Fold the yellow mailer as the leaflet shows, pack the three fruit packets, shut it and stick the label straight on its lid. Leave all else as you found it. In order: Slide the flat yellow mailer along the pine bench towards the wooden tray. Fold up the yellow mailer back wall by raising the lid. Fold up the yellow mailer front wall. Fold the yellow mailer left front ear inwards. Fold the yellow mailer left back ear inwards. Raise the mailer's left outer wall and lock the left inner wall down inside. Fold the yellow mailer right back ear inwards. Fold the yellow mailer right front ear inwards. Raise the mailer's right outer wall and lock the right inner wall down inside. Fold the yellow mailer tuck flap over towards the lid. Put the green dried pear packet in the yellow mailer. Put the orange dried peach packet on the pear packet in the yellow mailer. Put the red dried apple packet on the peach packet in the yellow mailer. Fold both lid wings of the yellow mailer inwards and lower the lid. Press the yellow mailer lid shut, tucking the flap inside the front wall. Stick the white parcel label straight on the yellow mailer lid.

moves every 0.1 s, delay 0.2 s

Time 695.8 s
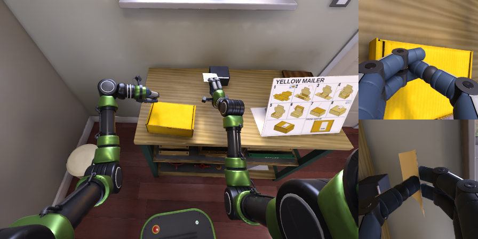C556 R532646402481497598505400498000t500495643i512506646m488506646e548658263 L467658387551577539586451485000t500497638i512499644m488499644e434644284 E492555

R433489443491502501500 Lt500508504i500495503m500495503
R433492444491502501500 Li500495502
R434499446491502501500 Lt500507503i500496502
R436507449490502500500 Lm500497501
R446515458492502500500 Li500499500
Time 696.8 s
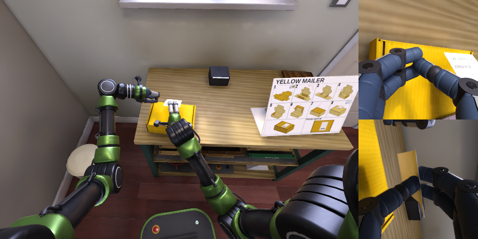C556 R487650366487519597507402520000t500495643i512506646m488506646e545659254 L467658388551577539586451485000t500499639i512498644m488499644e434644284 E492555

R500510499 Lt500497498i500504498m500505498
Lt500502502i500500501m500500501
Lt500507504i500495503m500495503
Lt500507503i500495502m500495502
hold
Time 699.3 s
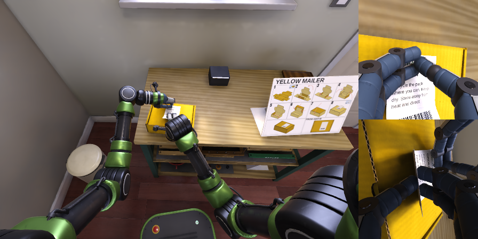C556 R486667363485551585511415552000t500493645i512506646m488506646e541658259 L487667385551577539586451485000t500504643i512494647m488495647e441646280 E492555

L502511497
Lt500499500
R500500500m500495498 Lt500499499
Lt500499499m500495503
Lt500499499
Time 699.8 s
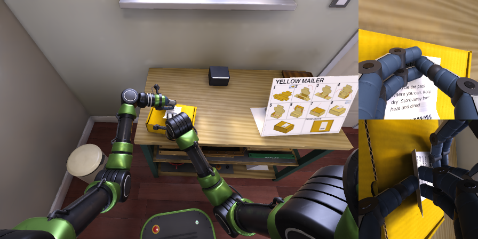C556 R486667363485552584512416554000t500493645i512507646m488506646e541658261 L487669385551576540586451484000t500505644i512495646m488500644e441647281 E492555

Lt500499499m500494503
L502508498
Rt500504498i500494497m500496498 Lt500499500i500501500
Rt500501499i500498499m500499499 Lt500499500m500493503
Rt500499500i500501500m500501500 Lt500500499
Rt500498500i500502500m500502500
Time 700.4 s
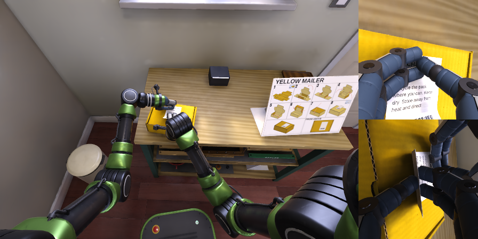C556 R486667363485552584512416554000t500493645i512507646m488506646e541658260 L487669385551576539586451485000t500506644i512496646m488501643e441647281 E492555

Rt500496500i500504500m500504500 Lm500492504
Rt500495500i500505500m500505500
Rt500489501i500509500m500509501 Lt500500501
Rt500488501m500508501 Lm500491504
Rt500488501
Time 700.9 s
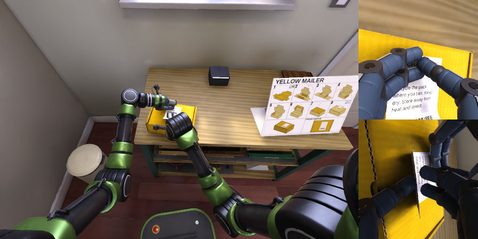C556 R486667363485552584512416554007t500488644i512513646m488512646e541658260 L487669385551576539586451485000t500507643i512496646m488501642e441647281 E492555

Rt500489501
Rt500490502 Lt500501500
Rt500490502m500501500
L501507499m500490505
R501502500t500491502
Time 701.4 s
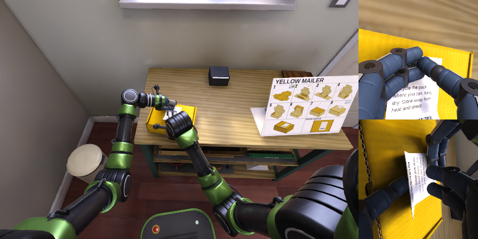C556 R486666364485552584512417554019t500482644i512517646m488517647e541658261 L487669385551576539586451485000t500508643i512496646m488502642e441647281 E492555

R501500501
R501498502t500492503
R501497502 Lm500489505
R501496502t500495502
R501496501t500498501 Lt500501500
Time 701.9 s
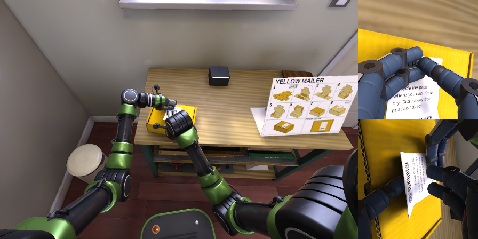C556 R486666364485552584512417554024t500476646i512517646m488518647e540658262 L487669385551576539586451485000t500508643i512496646m488502642e441647281 E492555

R500497498
R500499496t500502500
R500499493t500503499
R499499492t500505499
R499499492t500505499 Lm500488505
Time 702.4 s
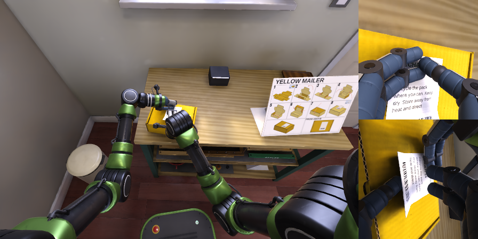C556 R486665363485552584512416554026t500475647i512517646m488518647e540658261 L487669385551577539586451485000t500509643i512496646m488503642e441647280 E492555

Rt500506498
Rt500506498
Rt500506498
R500498496t500506498
Rt500505498
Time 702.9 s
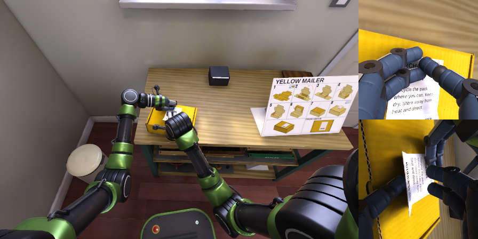C556 R486665362485552584512416553022t500479647i512517646m488518647e541658260 L487670385551577539586451485000t500510643i512496646m488503641e441647280 E492555

hold
Rt500503498
Rt500499500
hold
R500500499t500498501
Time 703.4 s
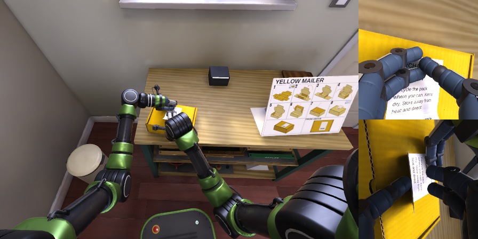C556 R486665361485552584512416554018t500483645i512517646m488518647e541658260 L487670385551577539586451485000t500510643i512496646m488503641e441647281 E492555

R500500498
hold
R500500498
R500500498
hold
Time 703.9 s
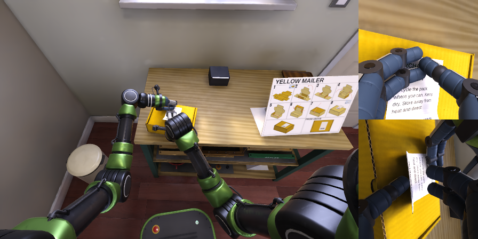C556 R486665361485552584512416554020t500481646i512517646m488518647e541658260 L487670385551577539586451485000t500510643i512496646m488503641e441647281 E492555

hold
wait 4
R500501501
hold
hold
hold
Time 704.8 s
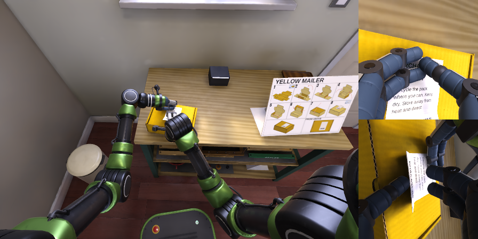C556 R486665360485552584512416554020t500481646i512517646m488518647e541658260 L487670385551577539586451485000t500510643i512496646m488503641e441647281 E492555

hold
R501500498
R500500497
R500499493
R499499489
R499498483
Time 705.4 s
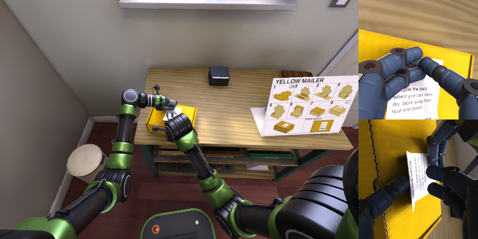C556 R486665360485552584512416554020t500481646i512517646m488518647e541658259 L487670385551577539586451485000t500510643i512496646m488503641e441647281 E492555

R499496478500500499500
R506492475502501498500
R515488474505503496500
R529485476509505494500
R540484479512507491500
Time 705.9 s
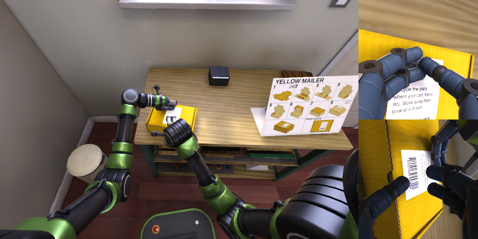C556 R487663352487551585511415552020t500481646i512517646m488518647e545659254 L488670385551577539586451485000t500510643i512496646m488503641e441647281 E492555

R547484482514507490500
R548485484515507490500
R540488487513506491500
R530491491510505493500
R518495495
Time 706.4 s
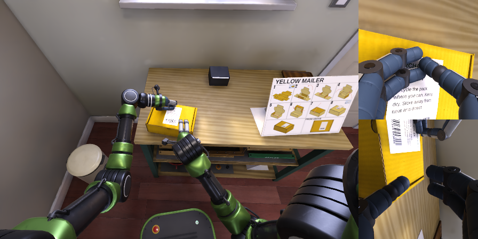C556 R504656344500535594503407535020t500481646i512517646m488518647e556659241 L487670385551577539586451485000t500510643i512496646m488503641e441647281 E492555

hold
R503499499
hold
hold
L505496499500504500500
L509487499500508500500
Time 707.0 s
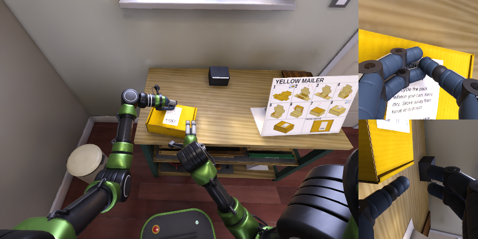C556 R508655343504531595501405531020t500481646i512517646m488518647e559658238 L487670385551577539586451485000t500510643i512496646m488503641e441647281 E492555

L510487502501508500500
L507492504t500498500i500501499m500495502
L503501503t500493498i500503498m500503499
L501508501t500492498i500504498m500506498
L500509500t500504502i500499501m500500501
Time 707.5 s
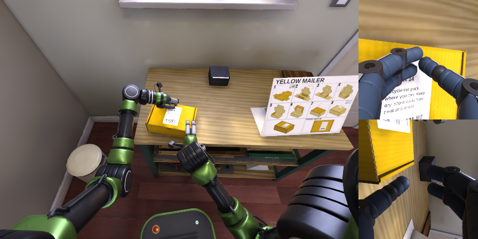C556 R508655343504531595501405531020t500481646i512517646m488518647e559658237 L490667385554577535584451478000t500507643i512497645m488493646e442644284 E492555

L500505498t500505503
L498497490t500503502i500499501
L497491481t500501501m500496503
L495491474t500499500
L495495473t500498500m500499501
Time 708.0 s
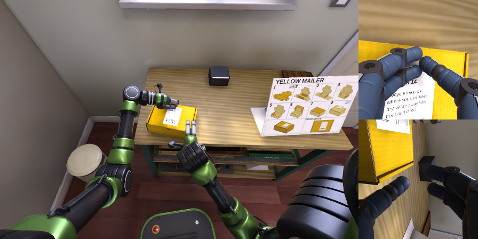C556 R508655343504531595501405531020t500481646i512517646m488518647e559658237 L490668384554577535584451478000t500510645i512496646m488496646e442645282 E492555

L496505479t500497500
L497512488t500500499i500502499m500502499
L499511495t500497498i500504498m500505498
L499506497t500494496i500507497m500506497
L499497494t500496498i500504499m500501500
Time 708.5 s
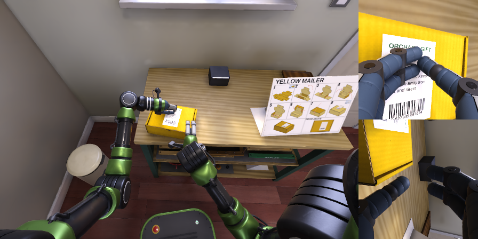C556 R508655343504531595501405531020t500481646i512517646m488518647e559658238 L488669377554576536584451478000t500508644i512497646m488499645e441649276 E492555

L499489491t500499500i500501500m500497502
L498489488
L498493487
L498505489
L499512494
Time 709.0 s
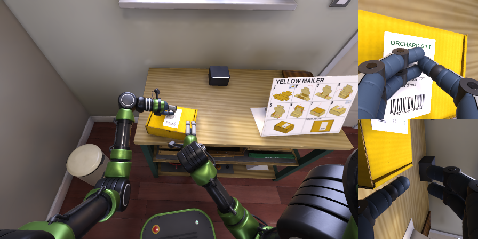C556 R508655343504531595501405531020t500481646i512517646m488518647e559658237 L488666373554577535584451478000t500508644i512498646m488498646e441650273 E492555

L499512497m500501500
L499506498
L498496491
L498489484
L496489478m500498501
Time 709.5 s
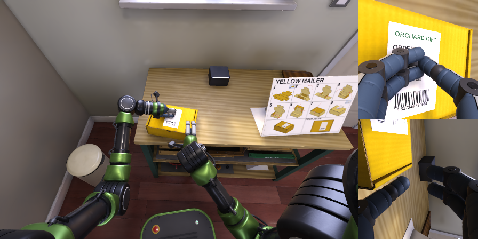C556 R508655343504531595501405531020t500481646i512517646m488518647e559658238 L487669371554577535584451478000t500508645i512498646m488499645e441651271 E492555

L496493477
L497505482
L498513490t500498500
L499514496
hold
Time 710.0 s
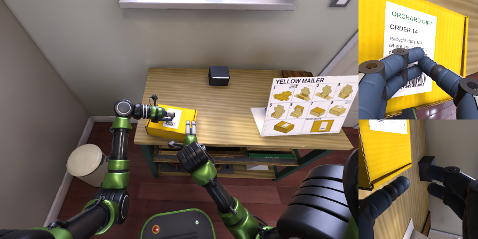C556 R508655343504531595501405531020t500481646i512517646m488518647e559658238 L486668365554577536584451478000t500508645i512498646m488498646e440654265 E492555

hold
Lt500497499
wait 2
Rt500492500i500509500m500508500 L501499498t500499499i500498500m500494502
Rt500490500i500511500m500510500 L500494498t500508500i500488501m500484503
Ri500509500 L497487498502501501500t500518500i500481501m500475503
L491481498506501502500t500520500i500477500m500479502
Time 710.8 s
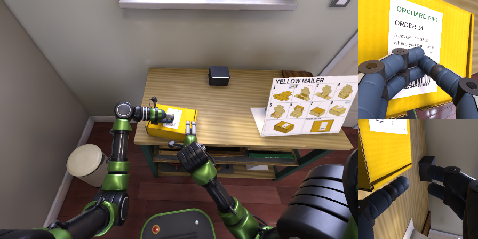C556 R508655343504531595501405531027t500477646i512521646m488521647e559658238 L486669365554576535584451478000t500509645i512497646m488501644e440654264 E492555

L482479496512502503500i500483500m500475502
L474481494517502504500t500506500m500485500
L468484492521503506500m500493500
L464486491523504507500m500499500
L463487491524504507500m500502500
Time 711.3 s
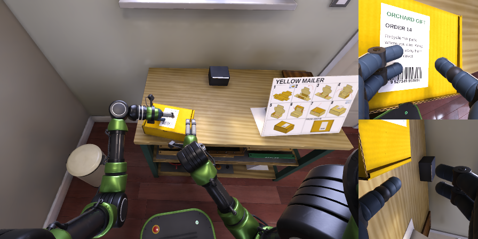C556 R508655343504531595501405531040t500471646i512528646m488528647e559658237 L480663363552573544585457470040t500529645i512473646m488471646e438655261 E492555

L462488491525504507500
L462488491525504507500
L462488492525504507500
L463488492524504507500
L465489492523504507500
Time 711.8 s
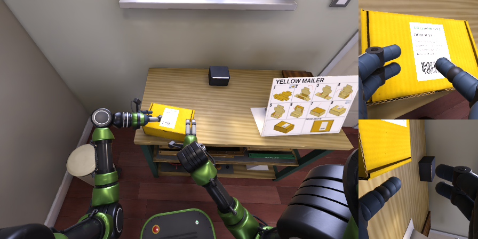C556 R508655343504531595501405531040t500471646i512528646m488528647e559658238 L465657361549559564586478454040t500529645i512472646m488472646e436657252 E492555

L471492493519503505500
L479494495514502504500
L488496497
hold
hold
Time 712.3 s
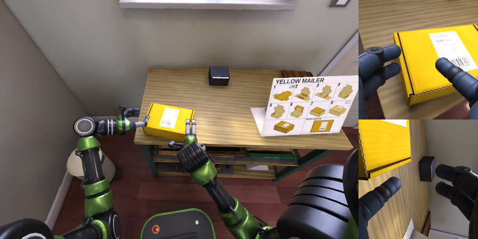C556 R509655343504531595501405531040t500471646i512528646m488528647e559658238 L452654359548543576585498447040t500529645i512472646m488472646e435658248 E492555

L500499499501500500500
hold
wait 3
R506498501t500496500i500504500m500504500
R514496504t500490500i500510500m500510500
R527492509
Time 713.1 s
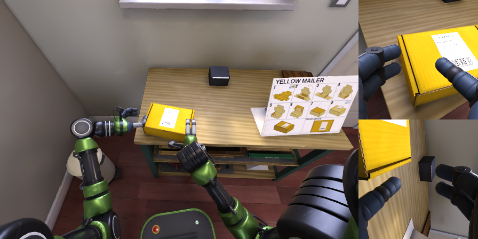C556 R508655343504531595501405531040t500471646i512528646m488528647e559658238 L452653359548542577585500447040t500529645i512472646m488472646e435658248 E492555

R538489512
R546486515
R547486515
R540488513
R530491510
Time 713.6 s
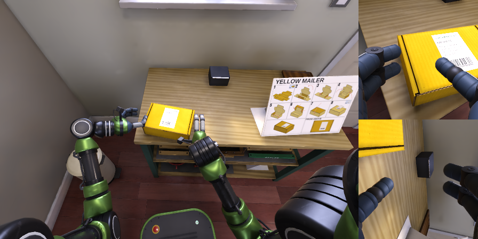C556 R521652347504531595501405531059t500461646i512537646m488537647e557658234 L452653359548542577585500447040t500529645i512472646m488472646e435658248 E492555

R518494506
hold
hold
hold
hold
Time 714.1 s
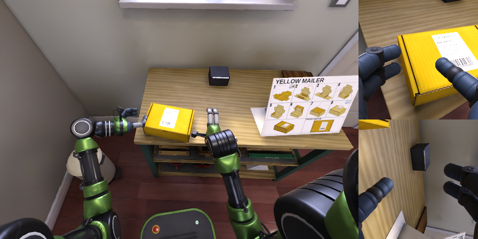C556 R531649351504531595501405531059t500461646i512538646m488537647e555658233 L452653359548542577585500447040t500529645i512472646m488472646e435658248 E492555

hold
hold
hold
hold
hold
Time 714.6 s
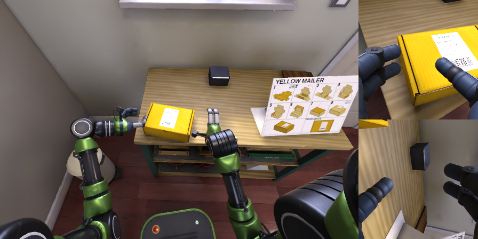C556 R531649351504531595501405531059t500461646i512538646m488537647e555658233 L452653359548542577585500447040t500529645i512472646m488472646e435658248 E492555

hold
hold
hold
hold
hold
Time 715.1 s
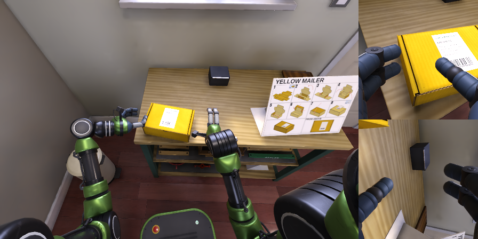C556 R531649351504531595501405531059t500461646i512538646m488537647e555658233 L452653359548542577585500447040t500529645i512472646m488472646e435658248 E492555

done
